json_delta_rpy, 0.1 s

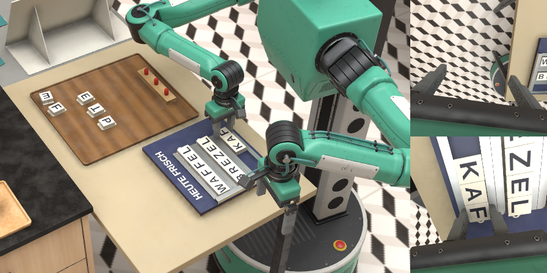R 346 62 40, 0 0 -100, 98 20 0, 37. L 453 530 252, -1 0 -100, 0 -100 0, 110. Base. Camera 1032 1350 1421, -32 -65 -69, -91 40 4

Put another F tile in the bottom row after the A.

{"right": {"grip": 0.44}}
